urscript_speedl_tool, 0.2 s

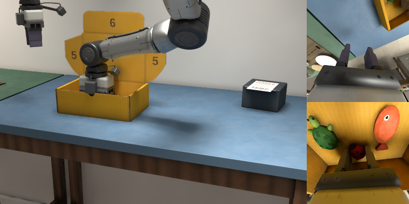R -174 394 1201, 0 100 0, 95 0 -32, 38. L -385 203 1299, 0 100 0, 44 0 -90, 40. Base. Camera 413, 0 30 95, 100 0 0

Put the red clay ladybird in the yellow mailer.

speedl(in_tool([0.000, -0.001, -0.007, 0.00, 0.00, 0.00]), a=5) # right
rq_move(114) # right
speedl(in_tool([0.119, 0.064, -0.067, 0.00, 0.00, 0.50]), a=5) # left
rq_move(145) # left
set_base([0.000, 0.000, 0.00])
